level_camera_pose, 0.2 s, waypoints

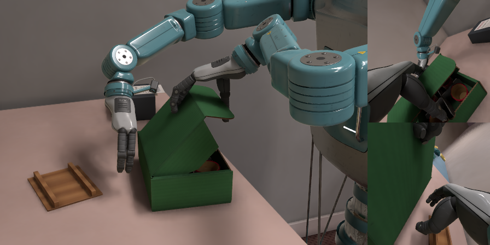R -130 469 891, -8 99 -11, 18 -9 -98, 56, tips 15 11 124, 21 82 125, 4 82 125. L 37 370 930, -22 98 1, 98 22 -1, 96, tips 14 9 124, 21 -105 124, 5 -104 126. Base. Camera 525, 0 39 92, 100 0 0
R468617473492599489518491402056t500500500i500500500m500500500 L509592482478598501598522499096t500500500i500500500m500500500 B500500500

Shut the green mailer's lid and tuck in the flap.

R468617473491599489518491402056 L507594482478598500598522500082t501491502i500515504m499507501
